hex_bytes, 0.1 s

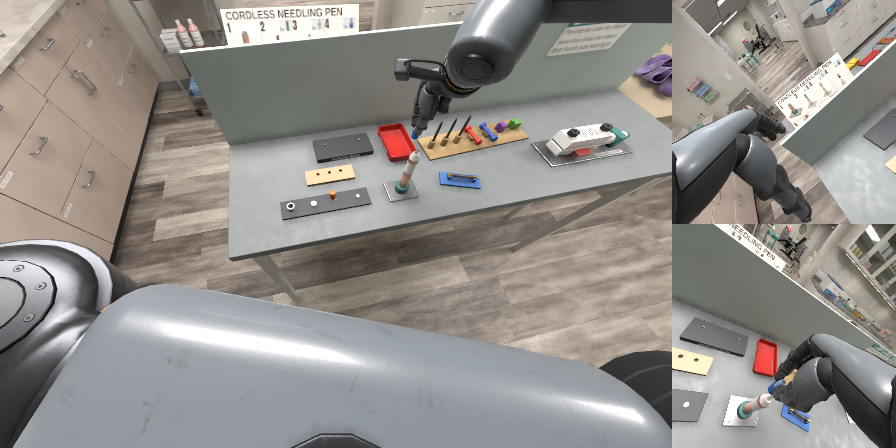R 175 313 405, 0 100 1, 17 -1 98, 0, tips 17 36 123, 24 57 125, 6 45 64, -14 43 57. L -278 99 441, 1 100 0, 9 0 -100, 96, tips 17 13 122, 29 -106 123, 6 -107 125, -18 -107 121. Base. Head 10 62. Camera 551, 0 88 47, 100 0 0

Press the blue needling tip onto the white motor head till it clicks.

7BD813864801802810FFA8008008008008008008007F980C800800800800800800800800800000800800800800800800800800800800800800800800800800800
